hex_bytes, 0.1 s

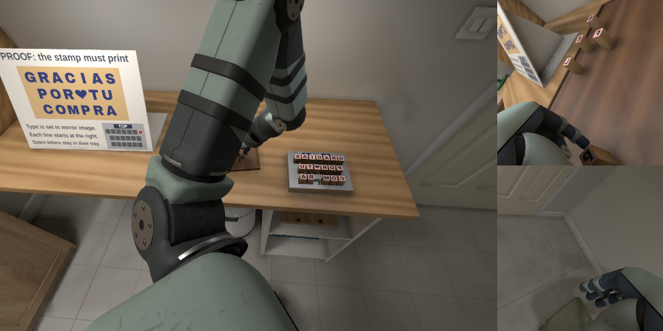R 472 378 -178, 0 100 0, 98 0 20, 81, tips 13 -10 103, 18 89 104, 3 90 105, -11 90 102. L -37 537 426, 0 100 1, 95 0 -32, 14, tips 13 -21 104, 13 -58 106, 5 -37 63, -8 -34 55. Base. Head 58 54. Camera 580, 0 81 58, 100 0 0

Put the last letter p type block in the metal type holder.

8008008008008008000008008008008008008008008008008008008007F9806805800800800D38800800800800800800800800800800800800800800800800800
